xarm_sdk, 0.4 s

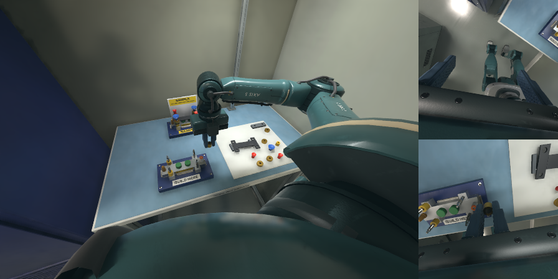R 379 -240 108, 0 0 -100, -29 -96 0, 16. L 300 217 337, 0 0 -100, 0 -100 0, 110. Base. Head -34 46. Camera 96 -46 477, 58 -40 -71, -57 -82 0
right.set_servo_cartesian([378.9, -240.1, 108.1, 179.8, 0.2, -16.8])
right.set_gripper_position(122)
left.set_servo_cartesian([300.3, 216.6, 336.6, -180.0, -0.1, 0.1])
left.set_gripper_position(850)
base.move(0.0, 0.0, 0.0)
head.move(-34.4, 45.5)

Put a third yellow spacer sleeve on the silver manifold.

right.set_servo_cartesian([401.4, -188.9, 113.1, 180.0, 0.1, -16.8])
right.set_gripper_position(3)
left.set_servo_cartesian([300.3, 216.7, 336.5, -180.0, 0.0, 0.1])
head.move(-34.3, 45.5)
